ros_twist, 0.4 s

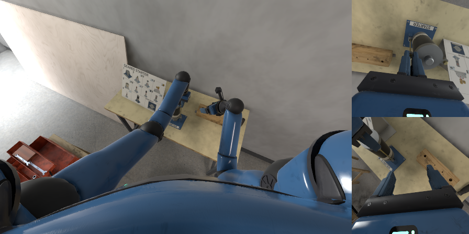R 524 -233 292, 56 22 -80, 40 -92 2, 80. L 597 -79 241, 0 0 -100, 49 87 0, 9. Base. Camera 98 -5 922, 51 -4 -86, -7 -100 0

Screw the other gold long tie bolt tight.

right_twist: {linear: {x: 0.000, y: 0.000, z: 0.000}, angular: {x: 0.00, y: 0.00, z: 0.00}}
right_gripper: {position: 0.080}
left_twist: {linear: {x: 0.000, y: 0.000, z: 0.000}, angular: {x: 0.00, y: 0.00, z: -0.93}}
left_gripper: {position: 0.000}
cmd_vel: {linear: {x: 0.000, y: 0.000}, angular: {z: 0.000}}
